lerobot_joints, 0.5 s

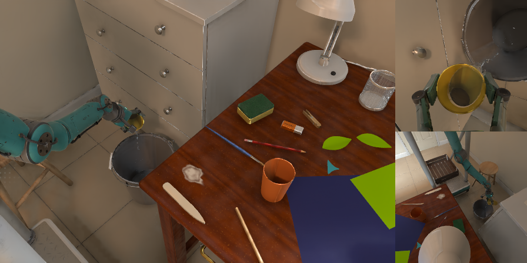R joints -29 19 44 -31 -37 -36, 882 241 441, 57 -3 -82, -82 6 -57, 71. Camera 352 -590 1534, 47 43 -77, 68 -74 0
{"j1.pos": -28.9, "j2.pos": 18.5, "j3.pos": 44.3, "j4.pos": -30.6, "j5.pos": -36.5, "j6.pos": -36.4, "grip.pos": 74}

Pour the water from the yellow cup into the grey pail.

{"j1.pos": -29.5, "j2.pos": 15.8, "j3.pos": 46.4, "j4.pos": -41.7, "j5.pos": -32.3, "j6.pos": -7.6, "grip.pos": 69}
